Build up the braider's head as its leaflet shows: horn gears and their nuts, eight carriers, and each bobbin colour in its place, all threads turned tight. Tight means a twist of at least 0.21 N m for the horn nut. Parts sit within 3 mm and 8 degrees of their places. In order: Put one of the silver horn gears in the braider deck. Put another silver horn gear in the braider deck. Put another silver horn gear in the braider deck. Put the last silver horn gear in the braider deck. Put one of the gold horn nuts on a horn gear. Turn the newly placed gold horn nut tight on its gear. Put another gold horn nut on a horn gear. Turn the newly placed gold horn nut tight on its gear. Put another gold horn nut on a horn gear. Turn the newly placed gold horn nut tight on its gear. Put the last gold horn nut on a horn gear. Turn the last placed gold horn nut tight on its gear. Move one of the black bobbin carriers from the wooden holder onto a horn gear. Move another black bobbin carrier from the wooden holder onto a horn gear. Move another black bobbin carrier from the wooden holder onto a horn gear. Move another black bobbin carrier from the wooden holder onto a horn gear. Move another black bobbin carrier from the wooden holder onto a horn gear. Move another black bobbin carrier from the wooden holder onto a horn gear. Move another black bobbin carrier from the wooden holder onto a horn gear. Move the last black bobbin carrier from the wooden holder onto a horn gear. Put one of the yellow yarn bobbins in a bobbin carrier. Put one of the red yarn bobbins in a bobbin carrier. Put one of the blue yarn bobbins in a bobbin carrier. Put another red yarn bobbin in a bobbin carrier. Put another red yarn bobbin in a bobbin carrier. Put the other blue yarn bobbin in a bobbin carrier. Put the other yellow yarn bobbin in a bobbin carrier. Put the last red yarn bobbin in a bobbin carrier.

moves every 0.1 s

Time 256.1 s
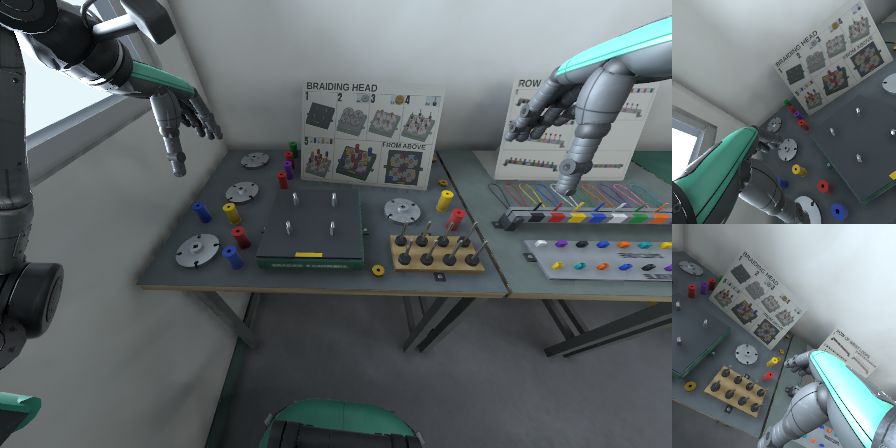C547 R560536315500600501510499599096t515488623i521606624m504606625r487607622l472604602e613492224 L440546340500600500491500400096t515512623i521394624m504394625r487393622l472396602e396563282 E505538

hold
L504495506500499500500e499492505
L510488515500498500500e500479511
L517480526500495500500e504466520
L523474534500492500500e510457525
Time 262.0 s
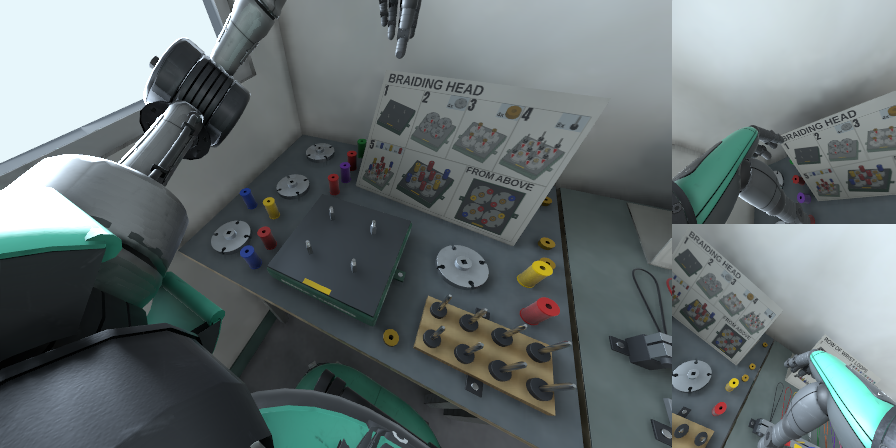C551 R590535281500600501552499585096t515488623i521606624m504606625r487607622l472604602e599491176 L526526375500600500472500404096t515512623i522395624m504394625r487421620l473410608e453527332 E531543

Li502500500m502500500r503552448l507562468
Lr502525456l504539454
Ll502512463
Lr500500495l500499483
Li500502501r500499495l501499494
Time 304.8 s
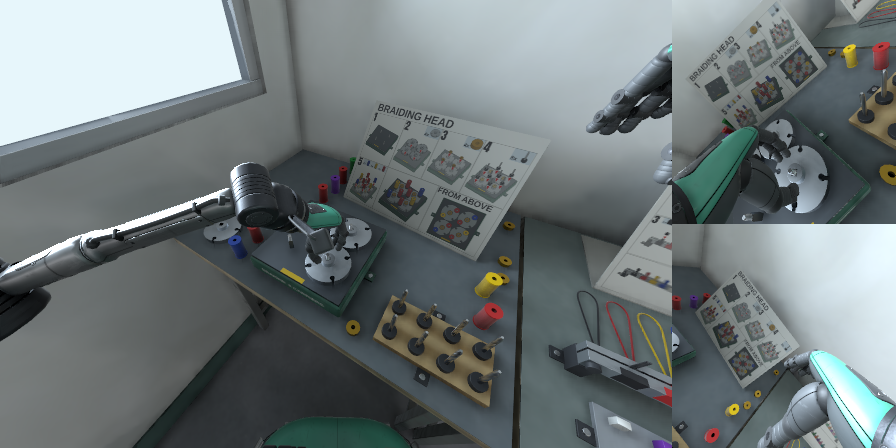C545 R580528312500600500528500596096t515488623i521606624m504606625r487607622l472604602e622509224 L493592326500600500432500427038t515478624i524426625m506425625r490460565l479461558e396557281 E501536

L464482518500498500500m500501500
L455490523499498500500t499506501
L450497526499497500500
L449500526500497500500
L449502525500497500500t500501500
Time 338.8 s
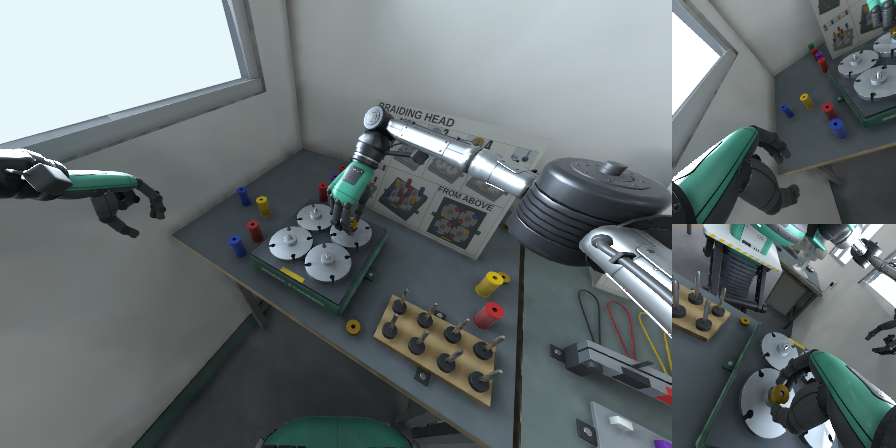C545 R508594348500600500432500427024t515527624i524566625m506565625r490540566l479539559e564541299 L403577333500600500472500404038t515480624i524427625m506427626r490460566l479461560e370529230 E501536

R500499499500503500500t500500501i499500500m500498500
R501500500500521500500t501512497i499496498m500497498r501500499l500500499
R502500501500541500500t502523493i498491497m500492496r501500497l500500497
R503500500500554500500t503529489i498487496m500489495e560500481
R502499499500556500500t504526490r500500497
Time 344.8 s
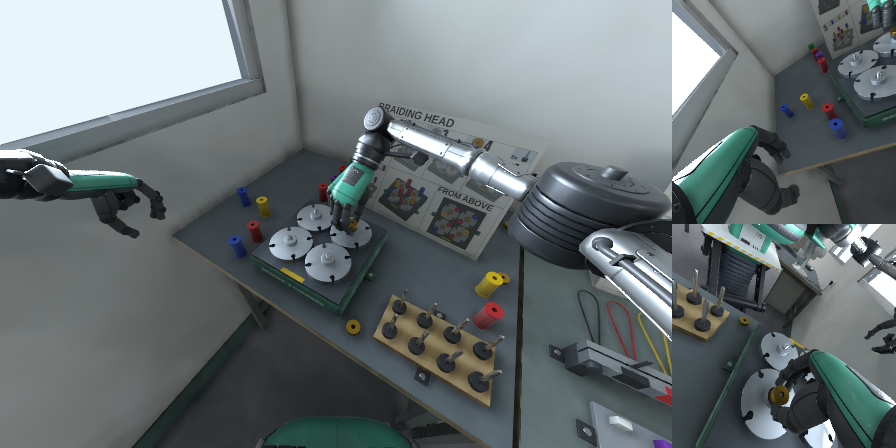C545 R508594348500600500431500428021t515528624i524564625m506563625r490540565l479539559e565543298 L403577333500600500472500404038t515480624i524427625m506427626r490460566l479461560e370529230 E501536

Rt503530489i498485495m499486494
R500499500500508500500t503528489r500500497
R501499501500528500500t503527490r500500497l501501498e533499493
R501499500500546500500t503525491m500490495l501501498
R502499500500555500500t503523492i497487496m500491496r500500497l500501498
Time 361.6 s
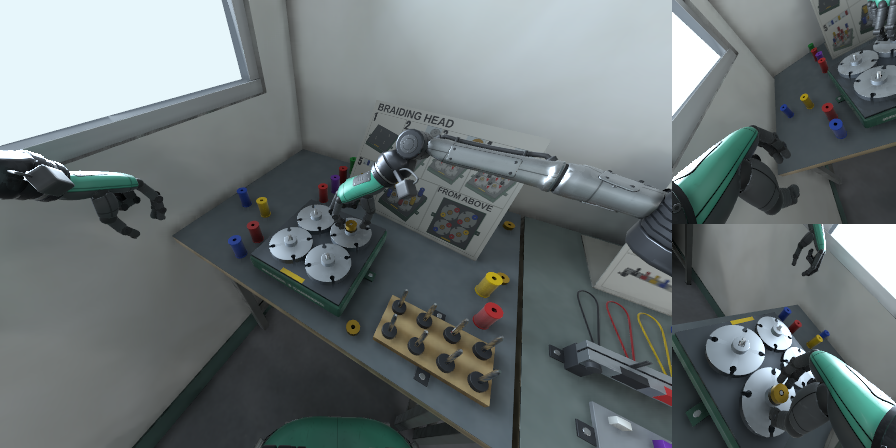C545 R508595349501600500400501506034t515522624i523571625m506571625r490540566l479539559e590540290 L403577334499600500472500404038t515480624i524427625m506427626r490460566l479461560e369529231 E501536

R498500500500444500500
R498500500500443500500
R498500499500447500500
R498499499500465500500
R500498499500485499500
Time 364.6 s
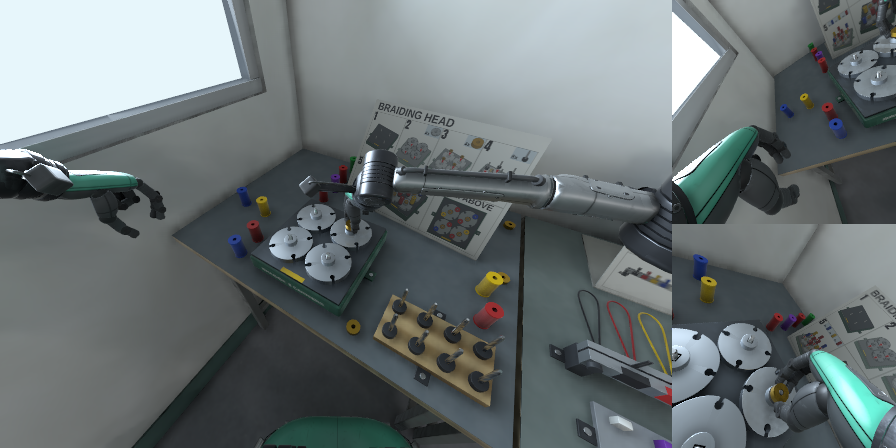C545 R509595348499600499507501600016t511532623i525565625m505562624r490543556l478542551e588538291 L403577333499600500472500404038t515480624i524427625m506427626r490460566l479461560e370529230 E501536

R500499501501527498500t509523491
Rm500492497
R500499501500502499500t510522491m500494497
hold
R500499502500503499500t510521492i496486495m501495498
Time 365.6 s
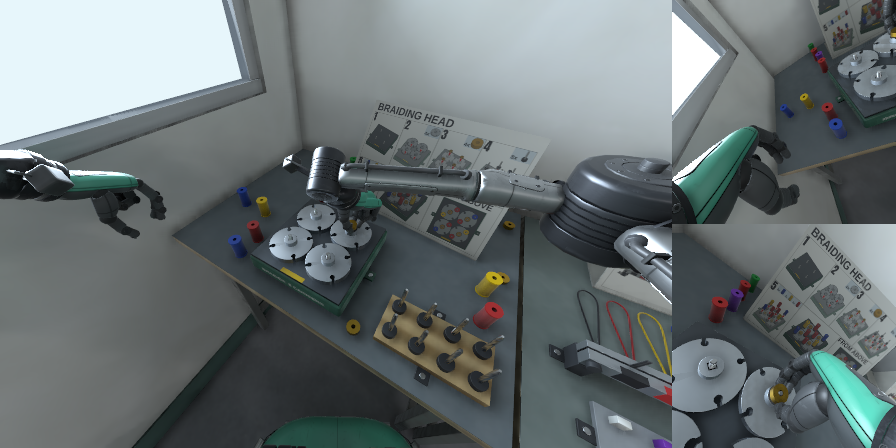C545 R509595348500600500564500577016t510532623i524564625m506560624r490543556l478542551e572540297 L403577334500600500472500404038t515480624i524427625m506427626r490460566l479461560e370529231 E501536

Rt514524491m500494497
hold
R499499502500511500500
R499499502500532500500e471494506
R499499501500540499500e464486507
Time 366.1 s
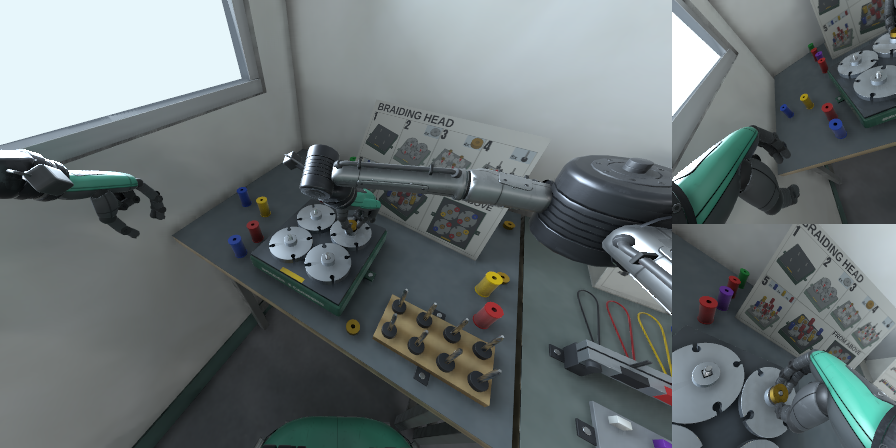C545 R508595348500600500572501570016t510532623i524564625m506560623r490543556l478542551e567540299 L403577334499600500472500404038t515480624i524427625m506427626r490460566l479461560e369529231 E501536

R499498501501527499500t516524491i497485495
hold
R499498504500502500500t517522491m499497499
hold
hold
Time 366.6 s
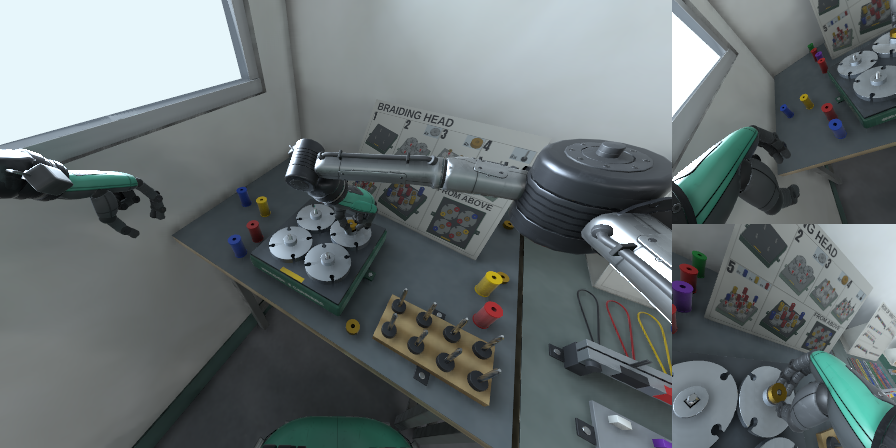C545 R508595347500600500590500545012t510534623i523564625m505558622r490543556l478542551e562537300 L403577334499600500472500404038t515480624i524427625m506427626r490460566l479461560e369529231 E501536

R498499505501500500500t511518494i499488496m500499500e498495500
R499499505501499500500t506506499i500495499e499492500
R499498505500497500500t500499500i500501500m500501500e499490500
R499499504500493500500t501499500m500501500e503490500
R499499504500476500500t502499500i500502500m500502500e518488497
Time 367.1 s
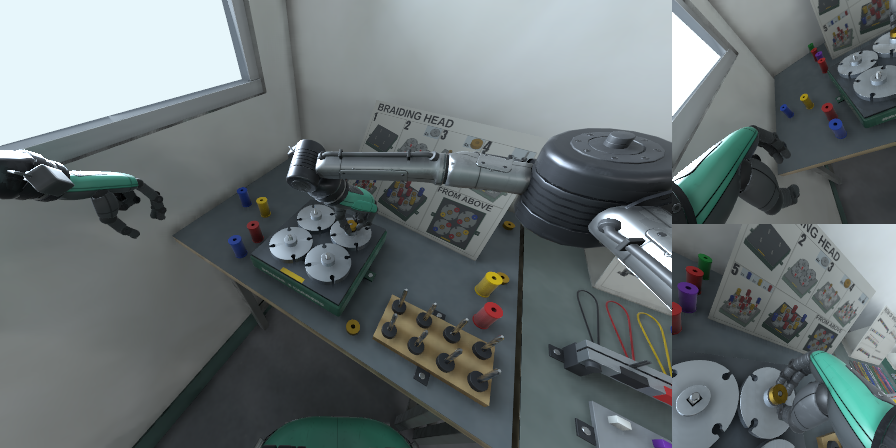C545 R508595348500600500588500547015t507532623i523565625m505559623r490543556l478542551e562534300 L403577334499600500472500404038t515480624i524427625m506427626r490460566l479461560e369529231 E501536

R500499503500457501500t503499500i500502500m500502500e534488494
R500498502500445501500t504495500i500505500m500505500r500499501l500500501
R500499501500442501500t506492501i500506500m501509501r500498504l500498504
R500499501500442500500t507492501i501504501m501511502r500497505l500499503
R501499501500442500500t504496501i501501500m501507502r500499506l501498505
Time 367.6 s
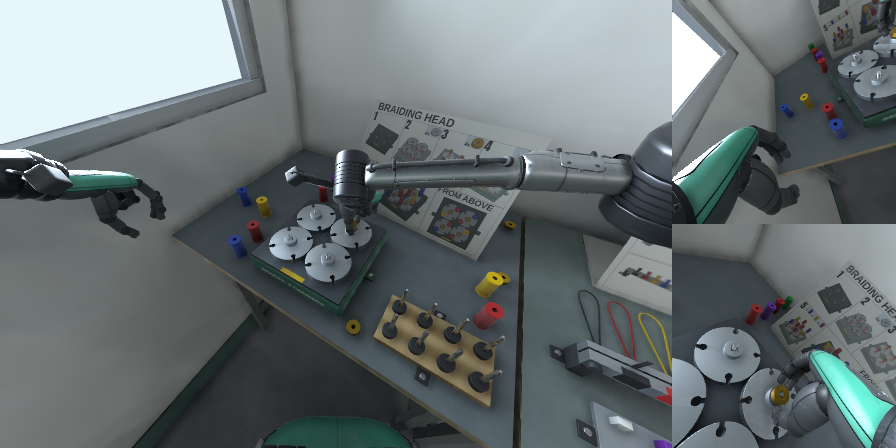C545 R508595348500600499520501598033t513523624i523572625m506569624r490541559l478540554e582530294 L403577333500600500472500404038t515480624i524427625m506427626r490460566l479461560e370529230 E501536

R501499501500442501500m500502501l501500503e539501480
R501499500500446501500r500500502l500500503
R501499501501464501500m500499500r500500502l500500502
R501499501501484501500r500500502
Rr500500502l500500501
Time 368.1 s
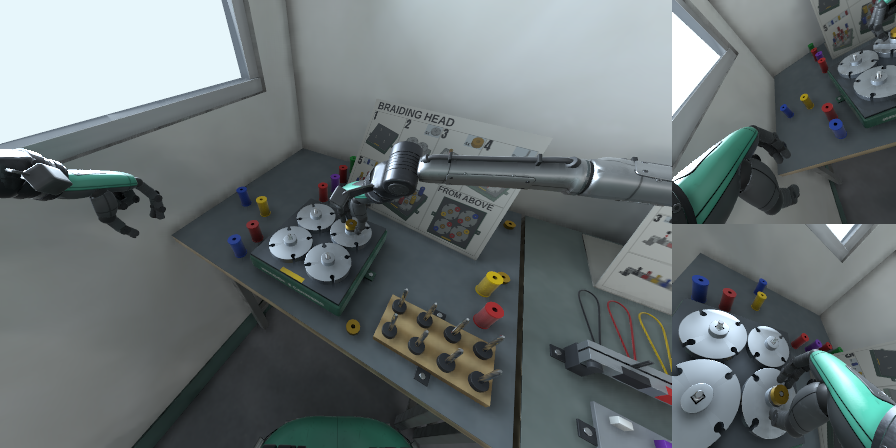C545 R508594348501600500450500587034t515522624i524571625m506571625r490540564l478540558e595530287 L403577333500600500472500404038t515480624i524427625m506427626r490460566l479461560e369529230 E501536

Rr500500502l501500501
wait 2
Rl500499501
hold
R500501499
hold
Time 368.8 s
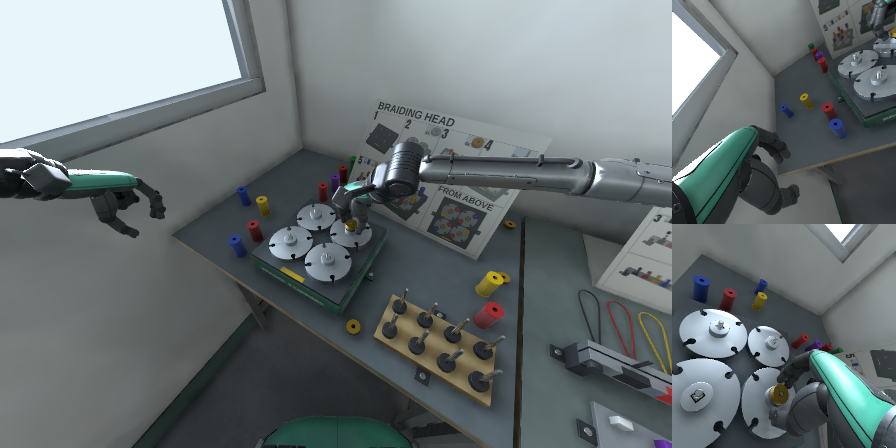C545 R509594348500600500450500587034t515522624i524571625m506571625r490540566l479539559e595531287 L403577333500600500472500404038t515480624i524427625m506427626r490460566l479461560e370529230 E501536

hold
hold
R500499500t500505500i500496500m500495500
Rt500510500i500490500m500490500
R500499501t500511500i500489500m500488500
Rt500502500i500499500m500499500
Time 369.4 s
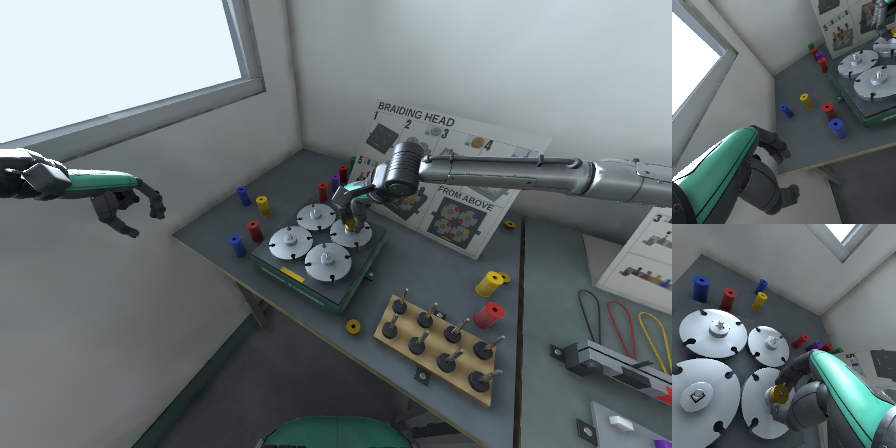C545 R508594348500600500450500587021t515528625i524565626m506562626r490540566l479539559e595531287 L403577333500600500472500404038t515480624i524427625m506427626r490460566l479461560e370529230 E501536

Rt501510497i499497498m500498498r500500499l500501499
R500500499t502522492i498492497m500494496r500500497l501500497
Rt503528489i498488496m499489495
R500499500500503500500t503526490m499489495r500500497l501501497
R500499498500522500500t503527489i498485495m499486494r500500497l501501497e494507504
R500499497500539500500
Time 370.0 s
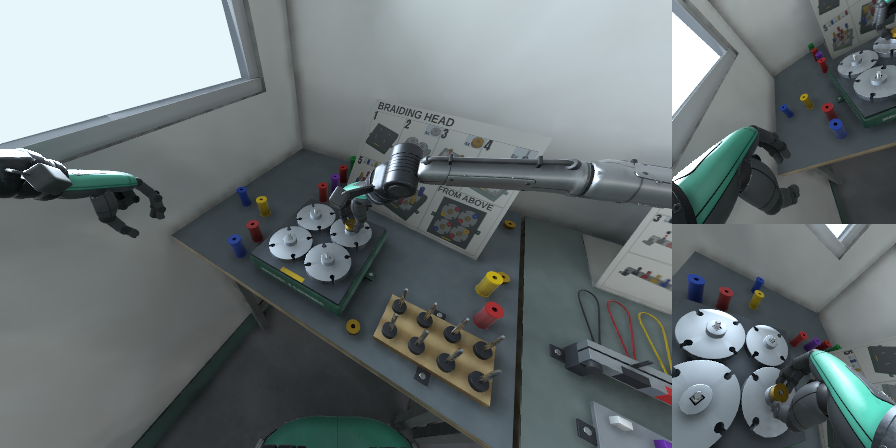C545 R509595348500600500459500591017t514531623i524566625m505561624r490540562l479540556e594532287 L403577333499600500472500404038t515480624i524427625m506427626r490460566l479461560e369529230 E501536

R499499497500533500500i497484495m500489496r500500497l500500498
Rt507525490m500488495l500500498
R500499498500504500500m500487495r500501497l500500498
R501499498500501500500
Rt511525490r500501498l500501498
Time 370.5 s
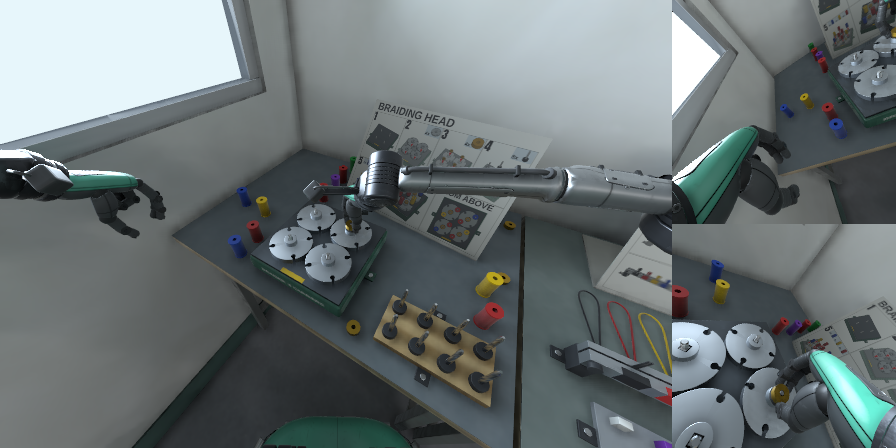C545 R508595348500600501487499599016t509532623i524564625m506563625r490541558l479540552e591533289 L403577333500600500472500404038t515480624i524427625m506427626r490460566l479461560e370529230 E501536

R500499497499512499500
R499499496499534499500
R498499496500539499500t512525490r499501499l500501499
R497499496500524500500i497483494m500490495
R497498496500508500500
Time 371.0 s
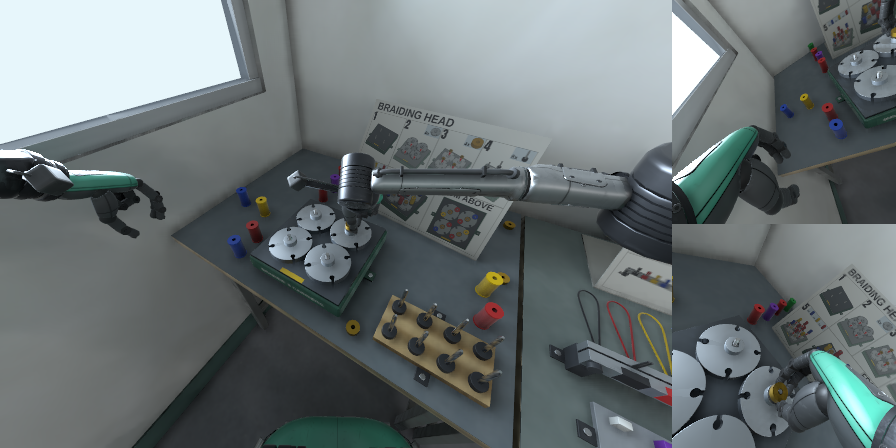C545 R509595347500600500526499597012t509535622i524566625m505558623r490542556l478542551e583535293 L403577333499600500472500404038t515480624i524427625m506427626r490460566l479461560e370529230 E501536

R496498497t514522491i497482493m500492496r500501499e496496502
hold
hold
R496498501t511516494i498485495m500496498
R496498503499498500500t504505499i500495499m500499500
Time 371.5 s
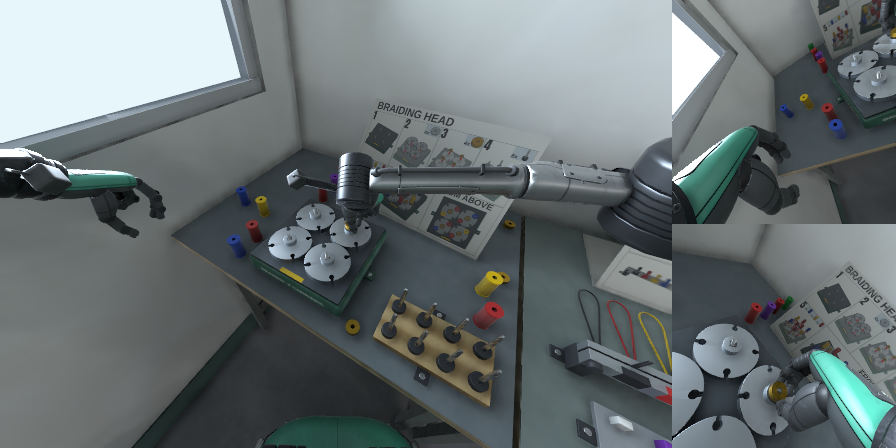C545 R509595347501600500527499596011t510535622i523566625m505557623r490543556l478542550e582533294 L403577333499600500472500404038t515480624i524427625m506427626r490460566l479461560e369529230 E501536

R496498503500497500500t501500500i500501500m500501500
R496498502500492500500t500500499i500502500m500502500
R495499502500476501500t501500499i500503500m500502500
R495499501499457501500t502500500i500503500m500502500e528498486
R497499500500446501500t504496500i500506500m500507500r500499502l500499501e532497482
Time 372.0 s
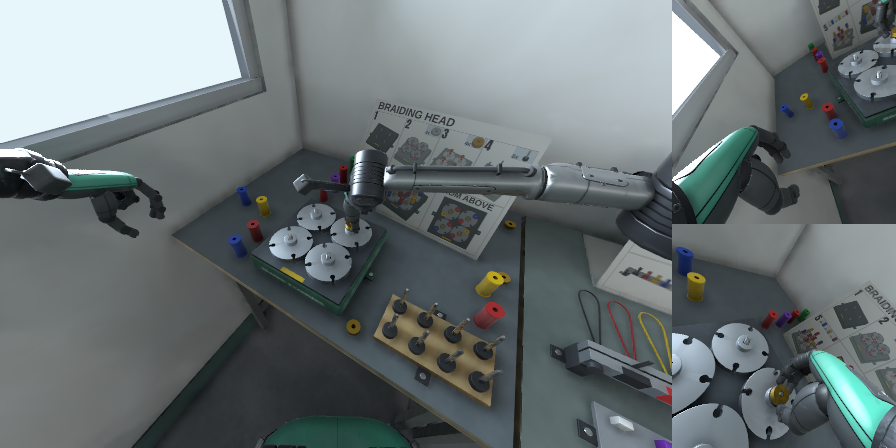C545 R509595348501600500506500600019t507530622i524568625m505560623r490543556l478542550e588533291 L403577333500600500472500404038t515480624i524427625m506427626r490460566l479461560e370529230 E501536

R497498499500447501500t506493501m501510501r500499504l500499503
R499499500501465502500t507492501i500502500m501511501l501498506
Ri500499500m501506501r500499506l500499504
R500500500500497501500t502498501m501502501
Rm500499501r500500504l500500502
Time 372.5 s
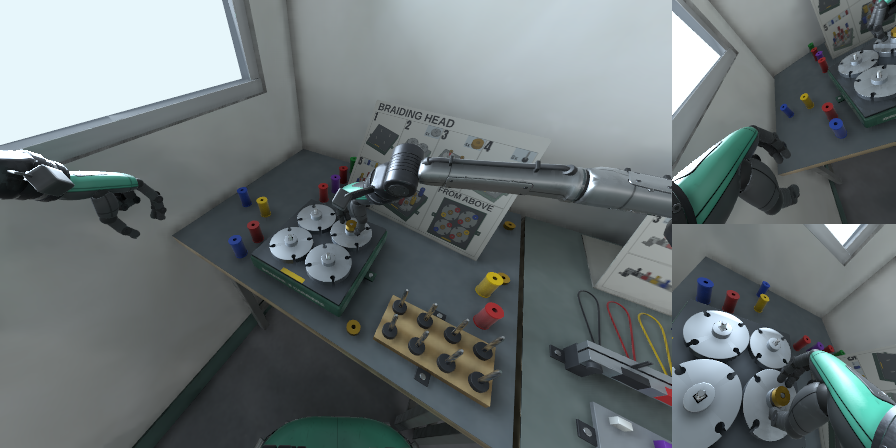C545 R508595348500600500448500585036t515521624i523572625m506572625r490541562l478540556e595534287 L403577333500600500472500404038t515480624i524427625m506427626r490460566l479461560e370529230 E501536

Rr500500502
Rt500505500i500496500m500496500r500499503l501499504
Rt500511500i500490500m500491500r500499502
Rt500512500i500489500m500488500
Rt500502500i500500499m500499500
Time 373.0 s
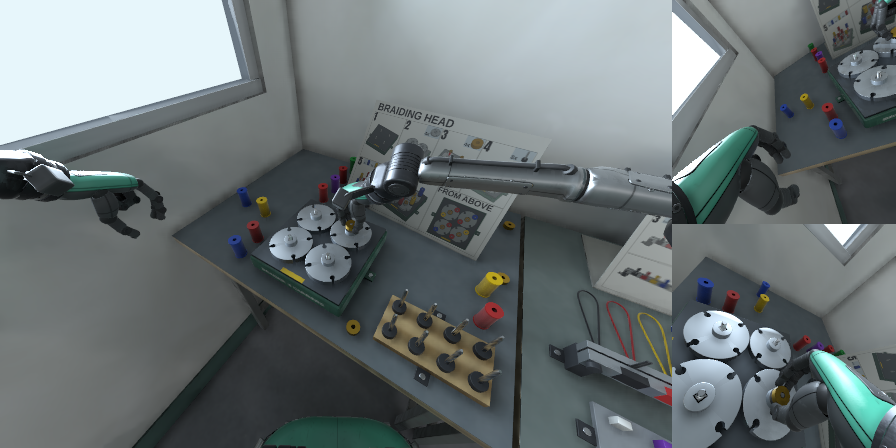C545 R508595348500600500448500585022t515528625i524564625m506565626r490540566l479539560e595534287 L403577334500600500472500404038t515480624i524427625m506427626r490460566l479461560e370529230 E501536

Rt501510497i499499499m500498498r500501498l500500498
Rt502521492i499494497m500493495r500500497l501500497
Rt503528489i498489497m499488495
Rt502526490m499489495r500500497l501501497
R500499500500503500500t502527490i498487496m499487495r500500497
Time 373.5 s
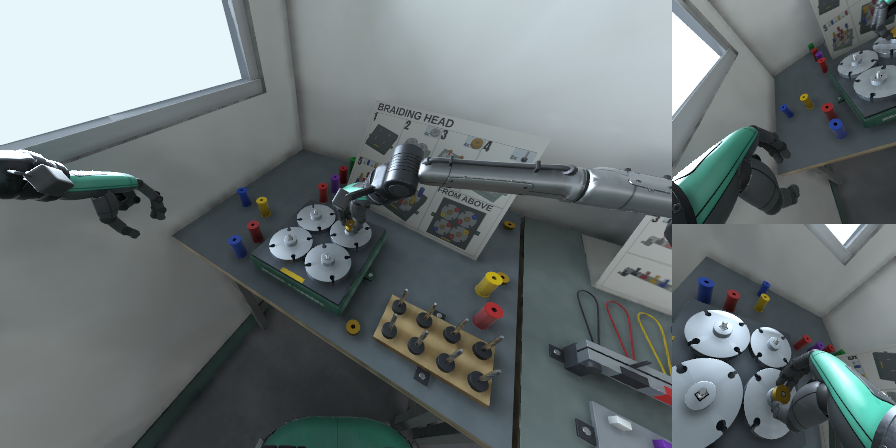C545 R508595348500600500448500586019t515530624i523564624m505564624r490540562l479539556e595534287 L403577334500600500472500404038t515480624i524427625m506427626r490460566l479461560e369529231 E501536

R500499500500507500500m500487495l500500498
R499499499500520499500r500500497l500500498
R498499499500537499500l500500498e481498512
R498499500500539500500
R499499500501523500500t509527489r500501498l500501498
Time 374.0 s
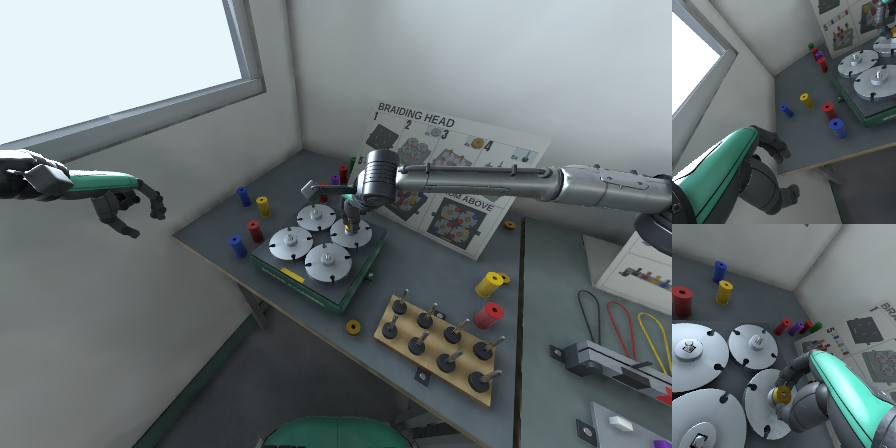C545 R507595348500600500490500600018t508531623i524562624m506565625r490540559l479540553e590533290 L403577333500600500472500404038t515480624i524427625m506427626r490460566l479461560e370529230 E501536

hold
Rt514527489
Rr499501499l500501499
Rt515527489
hold
Rt516527489r500501499
R499498499499501500500
hold
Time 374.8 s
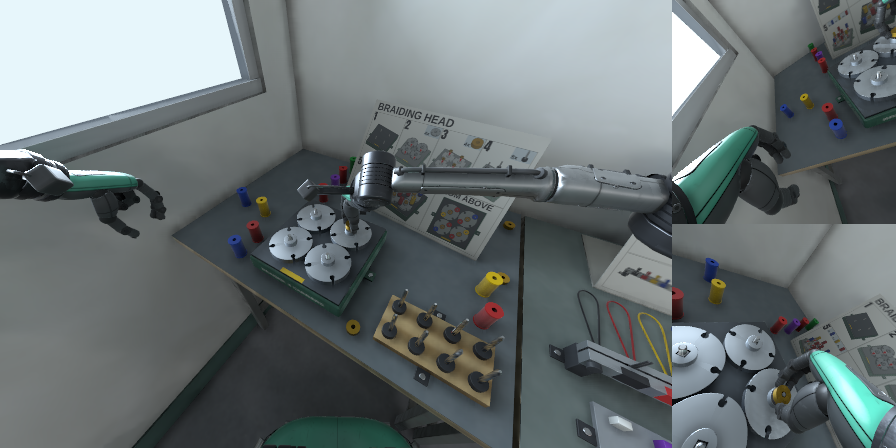C545 R507595348500600501491499600018t509531623i524562624m506565625r490542556l478541551e589534291 L403577333500600500472500404038t515480624i524427625m506427626r490460566l479461560e369529230 E501536

hold
Rt517527489i497488496m499486494r500501499
hold
R499498499500504500500
R497499500500523500500
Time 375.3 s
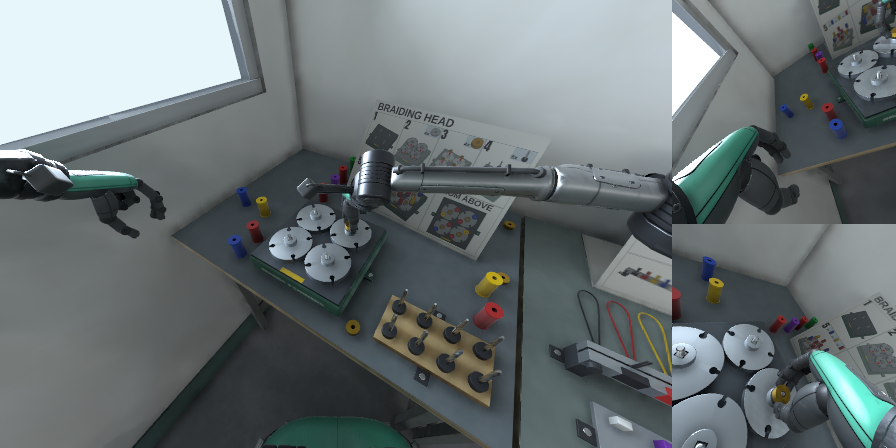C545 R507594348500600500495500600018t512531624i523564625m505564625r490543556l478541551e588534291 L403577333499600500472500404038t515480624i524427625m506427626r490460566l479461560e369529230 E501536

R496499501500540500500e465500516
R495498500500534499500
R496498500500516499500t516528488i498486495
R499499499t502521491m501484493
R500499497500501500500t491511496i500491497m501486494
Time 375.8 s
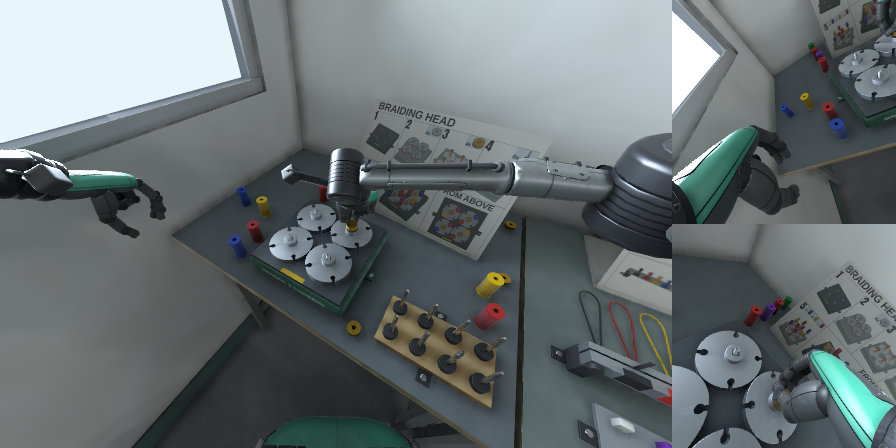C545 R507594348500600500532500595000t528552616i522558623m506562624r490543556l478541551e579533294 L403577333500600500472500404038t515480624i524427625m506427626r490460566l479461560e370529230 E501536

Rt491505499m500487495
Rt491506499i499491498
R501498496t492502500i499493498m500489496r500500501
R504497496t493490504i500502500m501497498r500500503l500499501
R505494497t490475507i501511502m501506500r500498507l501498506
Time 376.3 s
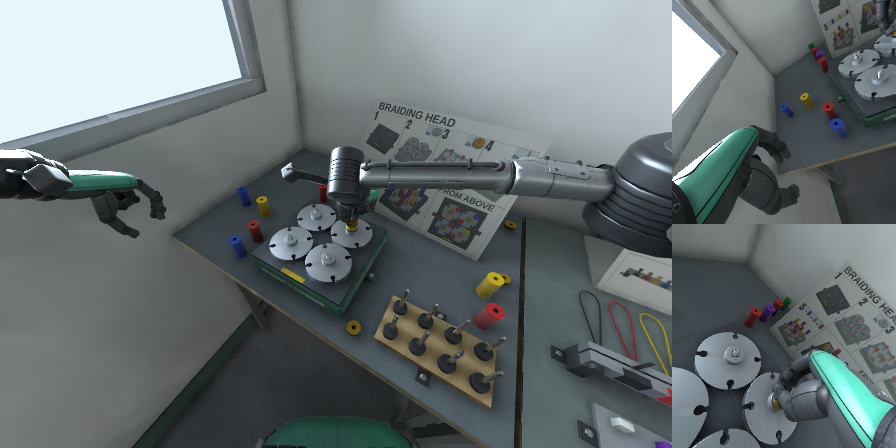C545 R507593349500600500532500595000t527551618i523558624m506562625r490543558l478541552e579533295 L403577333500600500472500404038t515480624i524427625m506427626r490460566l479461560e370529230 E501536

R504491497t490472507i501513502m500509500r500497508l500498505
R504490496t488469506i501512501m500510500r500498506
R505490496t487476502m500505500r500499503l500500502
R503491498t494490500r500500502
Rt499501500l501500502
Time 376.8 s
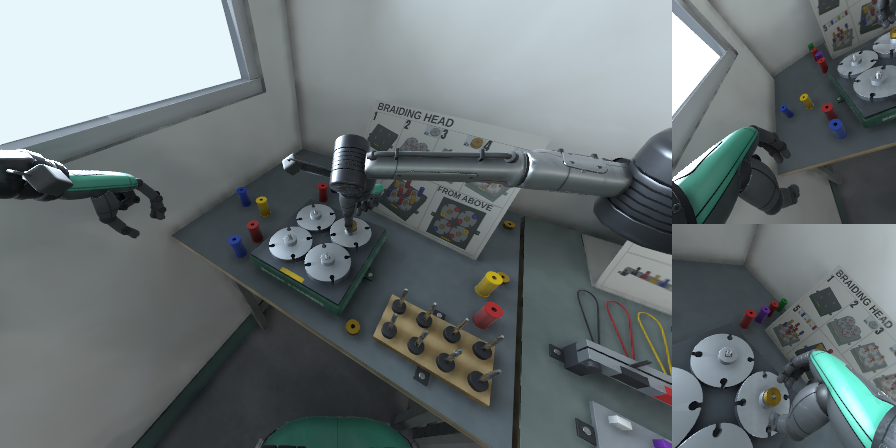C545 R508589348500600500532500595041t512516624i524571625m506572625r490540565l478539557e581532294 L403577333500600500472500404038t515480624i524427625m506427626r490460566l479461560e369529230 E501536

Rt502506500
R500499500l500500502
hold
Rl500500501
Rt501501500
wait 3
R502500499
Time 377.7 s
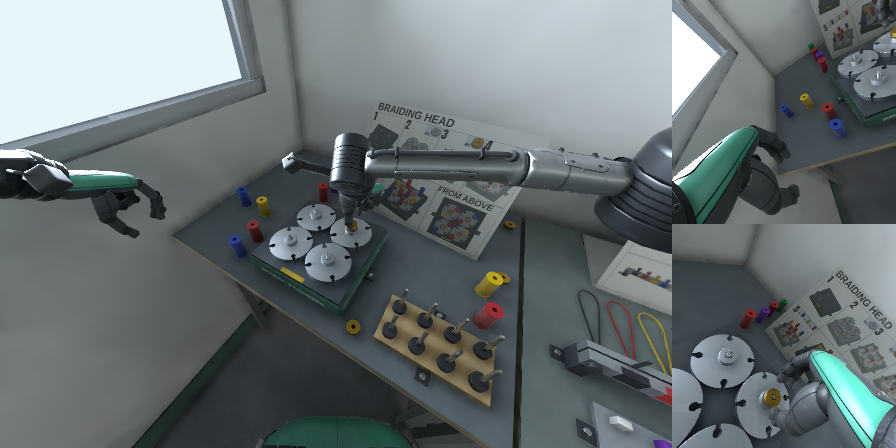C545 R508589348500600500532500595035t515522624i524572625m506572625r490540566l478539559e581531295 L403577333500600500472500404038t515480624i524427625m506427626r490460566l479461560e370529230 E501536

R514500496500499500500
R528501492500498500500
R543502488500496500500e542498478
R552502485500495500500e550497469
R556502485500494500500e552499462
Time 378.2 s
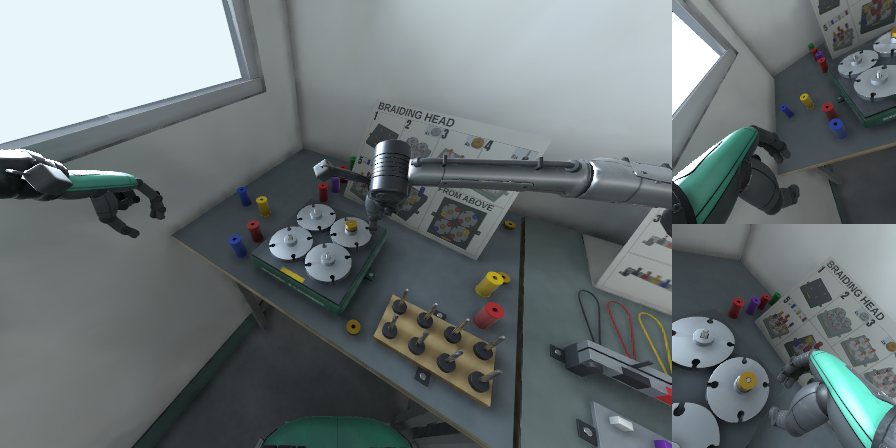C545 R524589344500600500528500596034t515522624i524572625m506572625r490540566l478539559e596531286 L403577333500600500472500404038t515480624i524427625m506427626r490460566l479461560e370529230 E501536

R556502484500493500500e550501456
R556503484499492500500e545503452
R556502484499492500500e543503446
R556502485500492500500e537504443
R556502485500492500500e531504441
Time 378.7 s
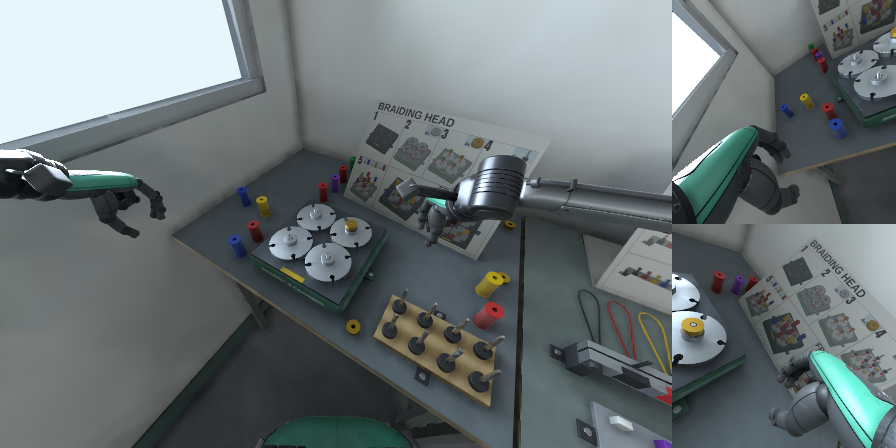C545 R549590337500600500516500599034t515522624i524572625m506572625r490540566l478539559e618532261 L403577333500600500472500404038t515480624i524427625m506427626r490460566l479461560e370529230 E501536

R556501485500492500500
R556502485499492501500
R557504485500493500500
R556507485500493500500
R552514486500494500500
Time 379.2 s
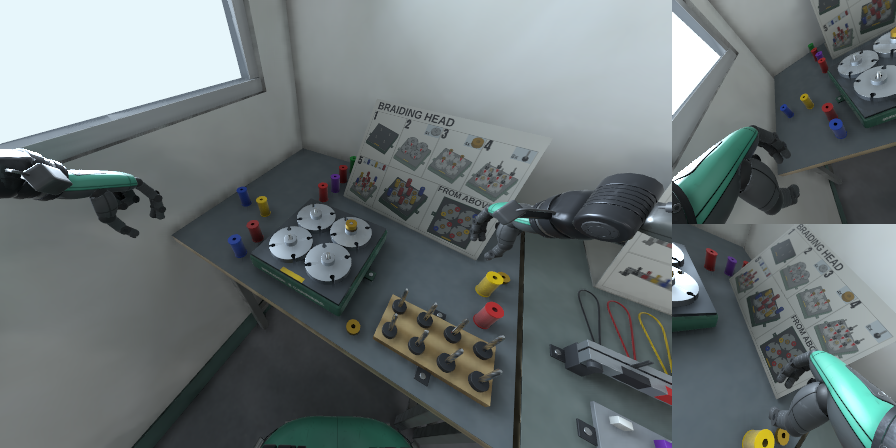C545 R580592328500600500501500600034t515522624i524572625m506572625r490540566l478539559e626535232 L403577333500600500472500404038t515480624i524427625m506427626r490460566l479461560e370529230 E501536

R546521488500495500500
R532526491500496500500
R518525495
R506517498
hold
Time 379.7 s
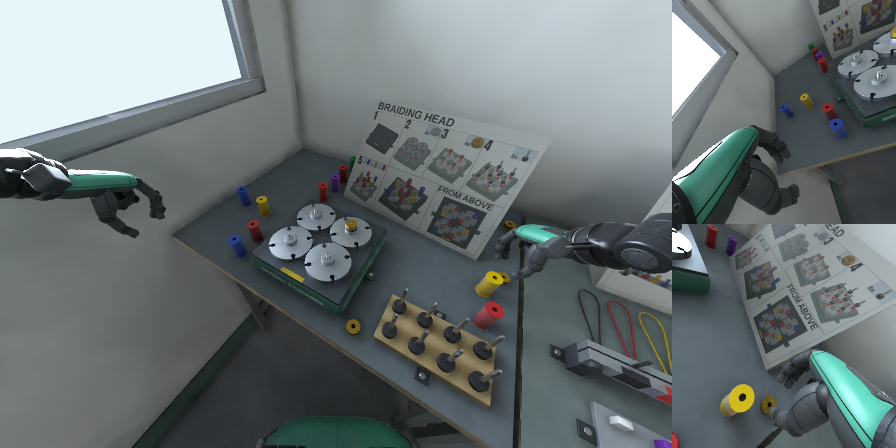C545 R595603324500600500495500600034t515522624i524572625m506572625r490540566l478539559e626536222 L403577333500600500472500404038t515480624i524427625m506427626r490460566l479461560e370529230 E501536

hold
R500499500
hold
R502501499
R504503496500499500500
R505508495
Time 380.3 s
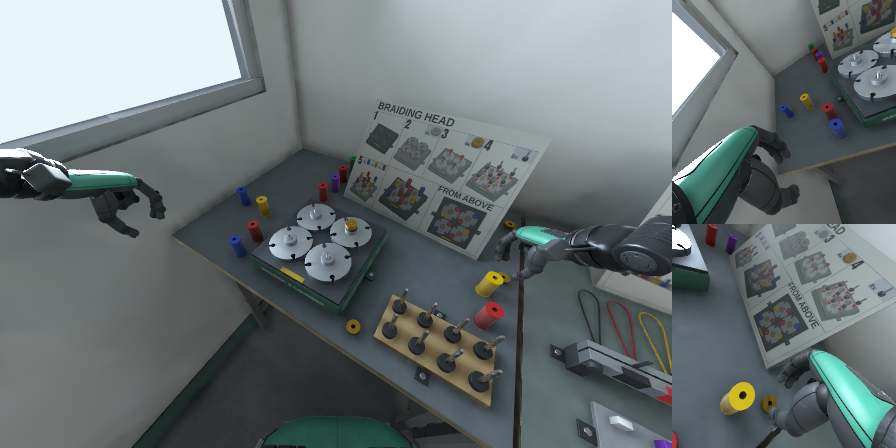C545 R595604323500600500495500600034t515522624i524572625m506572625r490540566l478539559e626536221 L403577333500600500472500404038t515480624i524427625m506427626r490460566l479461560e370529230 E501536

R503514497
R501519499
R500520500
R500516500
R500511499
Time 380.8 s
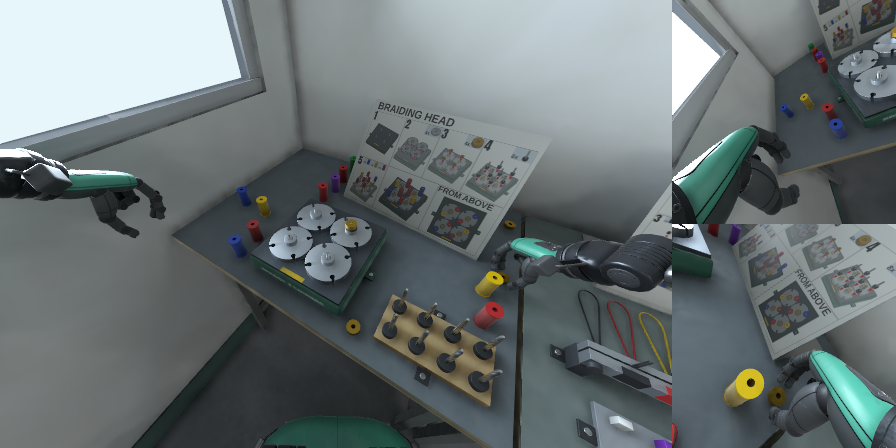C545 R596612323500600500495500600034t515522624i524572625m506572625r490540566l478539559e627536223 L403577333500600500472500404038t515480624i524427625m506427626r490460566l479461560e370529230 E501536

hold
R500501500
hold
hold
Rt500505500i500496500m500495500
Rt500510500i500490500m500490500
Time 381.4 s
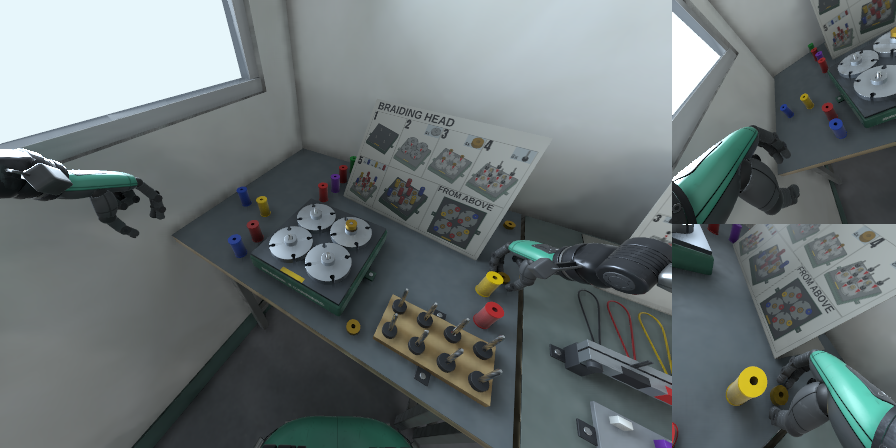C545 R596613323500600500495500600032t515523625i524570625m506569625r490540566l478539559e627536223 L403577333500600500472500404038t515480624i524427625m506427626r490460566l479461560e370529230 E501536

Rt500504499i500499500m500499500
Rt501516496i499495499m500496498r500500498l500500498
Rt502526492i498490497m500491496r500500497l501500497
Rt503531489i498486496m499486495r500500497
Rt503526490i498485496r500500497l501501497
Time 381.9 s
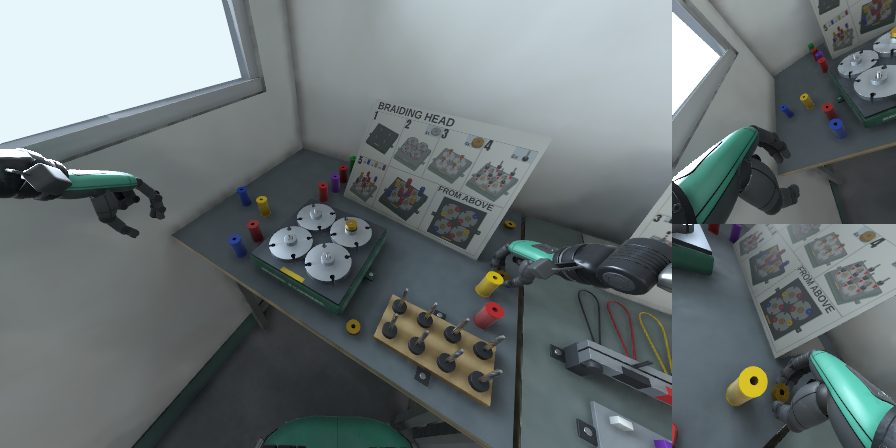C545 R596613323500600500495500600018t514532623i523566625m506564624r490540563l479539557e627536223 L403577333500600500472500404038t515480624i524427625m506427626r490460566l479461560e370529230 E501536

Rt504526490r500500497
R500493500500499500500t503522492i498487496m500491497l500500498
R499480500500496500500t503519494i499489497m501494498r500500497l500500498
R493464501500491500500t503517494l500500498
R485453502500486500500r500501497l500501498
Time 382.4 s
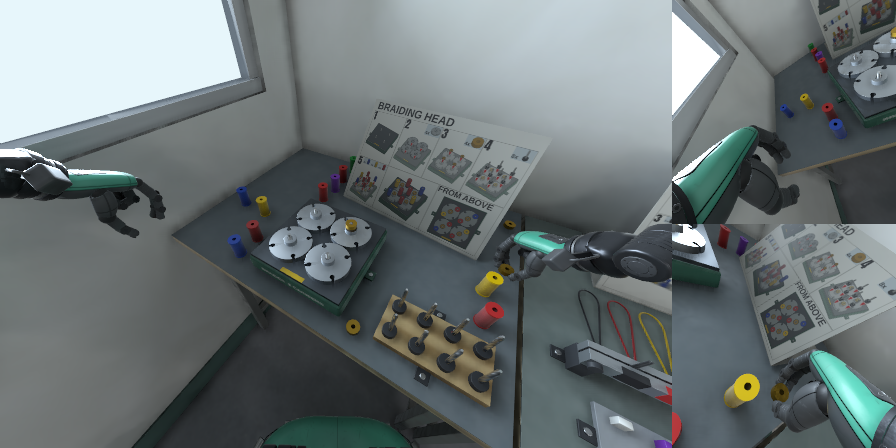C545 R594604323500600500487500599018t515531624i524566625m506563624r490540559l479540553e626536221 L403577333500600500472500404038t515480624i524427625m506427626r490460566l479461560e369529230 E501536

R473453503500481500500t502519494l500501498
R460462505500478500500t502521493i498488496m499492497
R451474507499475500500t503524491i498486496m499490496r499501499l500501499
R445485507499473500500t503522492i498487496m499491497r499501499l500501499
R443492507500471500500t503518494i498489497m500493498
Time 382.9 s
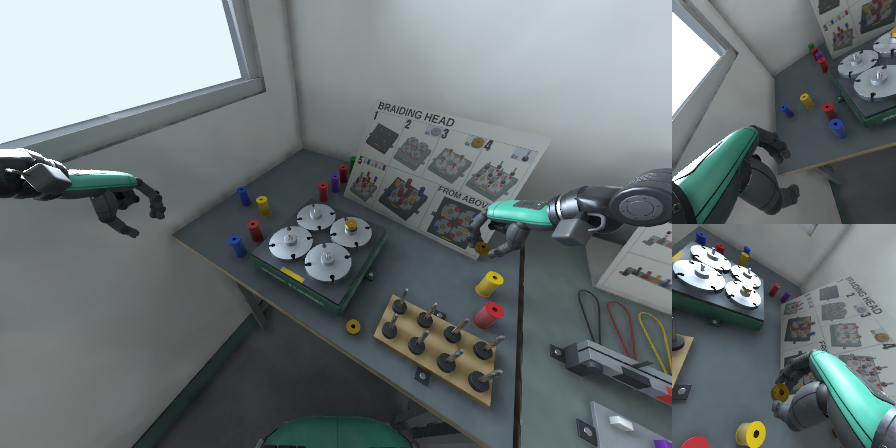C545 R572589326501600500448501585018t515532624i524566625m506563624r490542557l478542551e627535230 L403577333499600500472500404038t515480624i524427625m506427626r490460566l479461560e370529230 E501536

R442495507500470501500t503516495i498490497m500494498r500501499e495495545
R443496507500469501500t503519494i498488497m500493497
R443495508500469501500t503521492i498487496m500492496r500502499
R442497507500468501500t503524491i498486496m500491496
R442497507500467500500i498486495
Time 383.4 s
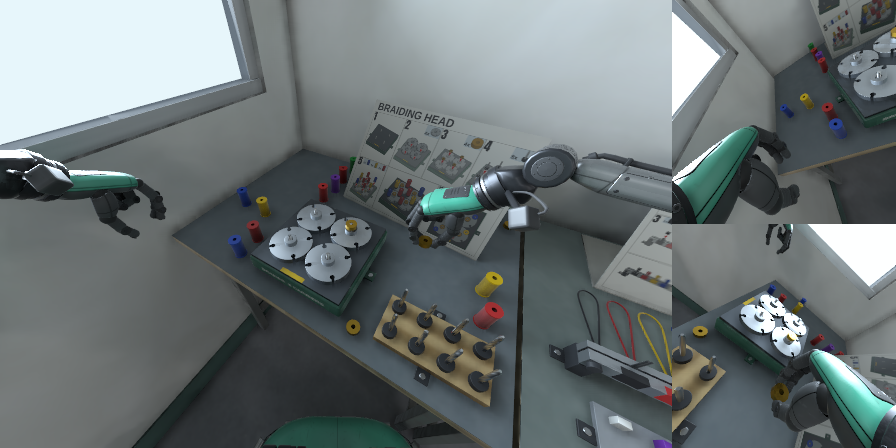C545 R543588330500600500411500545018t515532624i524566625m506563624r490543556l478542551e621533255 L403577333499600500472500404038t515480624i524427625m506427626r490460566l479461560e370529230 E501536

R443496507501467500500t502523491e470498554
R443497507500467501500e464498553
R443496508500468501500
R442496507500468501500
R442496507501469500500
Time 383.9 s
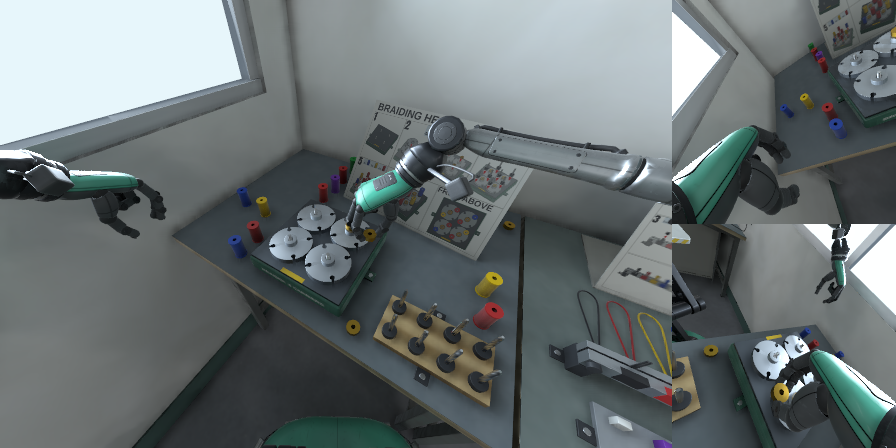C545 R514586334500600499400500490018t515532624i524566625m506563624r490543556l478542551e602533281 L403577333499600500472500404038t515480624i524427625m506427626r490460566l479461560e370529230 E501536

R442496507501471501500e442503540
R442496508501473501500e437502535
R443497508501475500500e433502529
R443499507500477500500e429503522
R444500507500479500500e425503515
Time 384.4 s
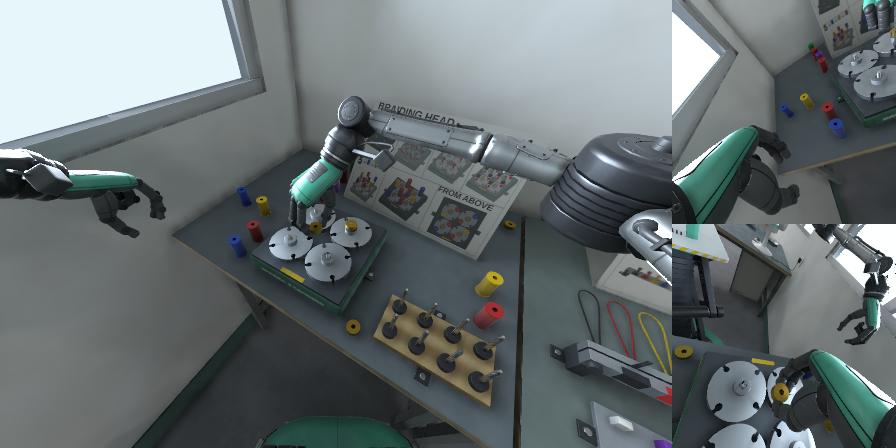C545 R485585337500600499415500448018t515532624i524566625m506563624r490543556l478542551e570535298 L403577333499600500472500404038t515480624i524427625m506427626r490460566l479461560e370529230 E501536

R451505506501483500500e432504507
R464510504501488500500e447506501
R480511503501494500500e467505499
R492506501
Rt503515495i498490497m500495498
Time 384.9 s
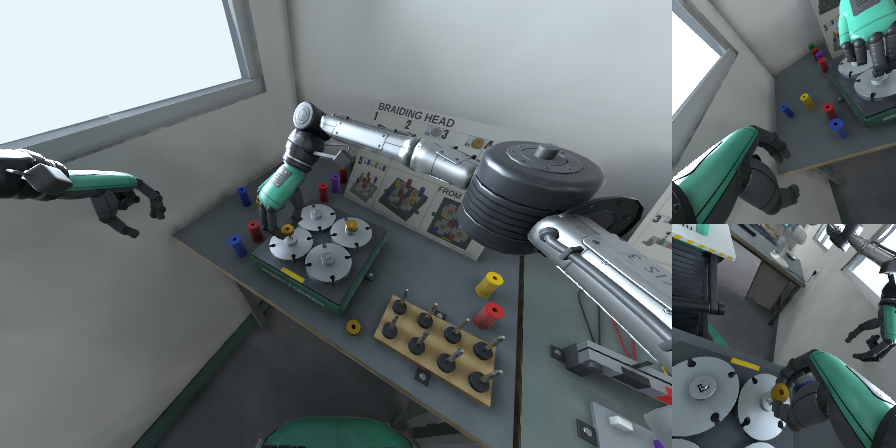C545 R472589339500600500424500435018t515532624i524566625m506563624r490543556l478542551e547537299 L403577333500600500472500404038t515480624i524427625m506427626r490460566l479461560e370529230 E501536

hold
hold
Rt502516495
hold
R500501501500499500500t502517494i499489497m500494498
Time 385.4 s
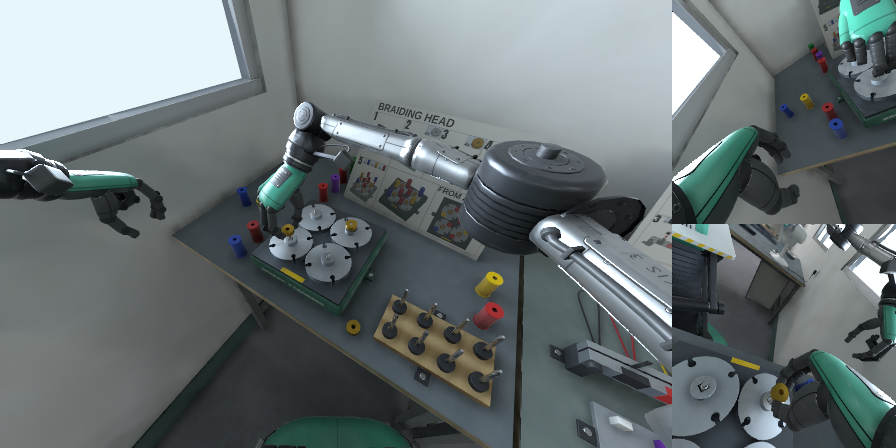C545 R472589339500600500423500436019t516531624i523566625m506563624r490543556l478542551e547537300 L403577333500600500472500404038t515480624i524427625m506427626r490460566l479461560e370529230 E501536

R500502504t502518494
R500503504
R500502502
R500503500
R500503500
